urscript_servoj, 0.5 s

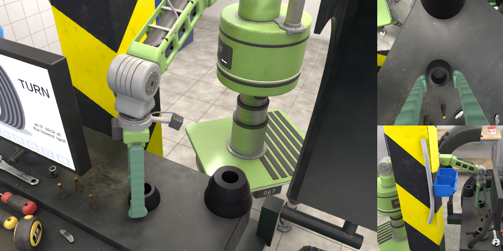R joints -46 77 34 -4 65 52, 638 569 980, 8 0 -100, 7 100 0, 75. Torso joints 166. Camera 670 1126 1606, -22 -76 -61, -96 28 1
servoj([-0.8102, 1.3514, 0.5973, -0.0657, 1.1403, 0.9068])
rq_move(119)
set_torso([0.166])

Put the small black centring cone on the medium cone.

servoj([-0.8017, 1.3496, 0.5953, -0.0356, 1.1608, 0.8849])
rq_move(89)
